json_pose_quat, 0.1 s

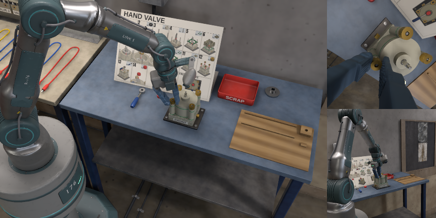R 449 338 110, 18 9 -98, 88 44 20, 19. Base. Camera 730 -507 1055, -24 62 -75, 94 35 -1
{"arm": {"position": [0.449, 0.338, 0.110], "rotation": [0.052, 0.523, 0.847, 0.087], "gripper": 0.019}, "base": [0.000, 0.000, 0.000]}

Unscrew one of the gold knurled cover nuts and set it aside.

{"arm": {"position": [0.446, 0.342, 0.111], "rotation": [0.033, 0.314, 0.944, 0.099], "gripper": 0.000}}
